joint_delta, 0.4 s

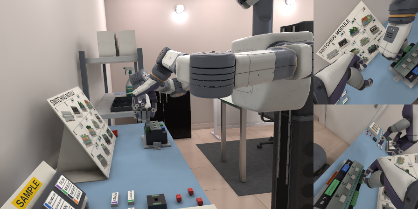R joints 58 42 -56 101 -87 76 140, 502 -115 87, 1 0 -100, 1 100 0, 0, tips 15 40 124, 17 51 125, 6 44 67, -10 42 59, -21 40 54. L joints 87 27 -82 114 55 -85 71, 515 4 163, 0 0 -100, -96 26 0, 26, tips 15 -18 124, 15 -75 125, 7 -43 74, -10 -40 66, -22 -39 59. Torso joints 635. Base. Camera 560 860 351, -11 -98 -18, -99 12 -6

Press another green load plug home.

R484502495493493487484500t501507499i501494498m500500499r499500500l501500501 L499498500494502502496501t500500500i500500500m500500500r500500500l501500499
